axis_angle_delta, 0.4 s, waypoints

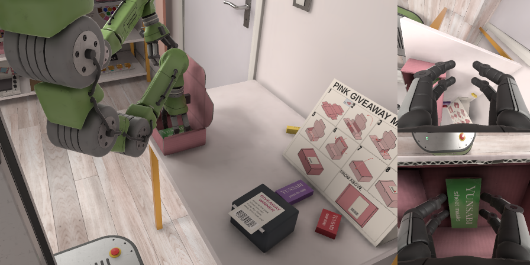R 414 124 759, 0 0 -100, 2 100 0, 64, tips 19 -40 146, 18 40 146, -18 40 147, -18 -40 146. L 499 394 890, 24 -29 -93, 92 37 12, 31, tips 18 24 146, 18 -23 147, -18 -24 146, -18 24 146. Base. Camera 47 -761 1434, 37 73 -58, 89 -45 2

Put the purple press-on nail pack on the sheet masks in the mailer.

right position: 0.0 0.0 2.8; gripper: 6.6; thumb: 0.0 -0.1 0.0; index: 0.0 0.1 0.0; middle: 0.0 0.2 0.0; ring: 0.0 -0.1 0.0
left position: 0.0 0.0 0.0; rotation: -0.60 -0.70 -0.38 0.3; gripper: 3.1; thumb: 0.0 -0.1 0.0; index: 0.0 0.0 0.0; middle: 0.0 -0.1 0.0; ring: 0.0 0.0 0.0
base: 0.0 0.0 0.0
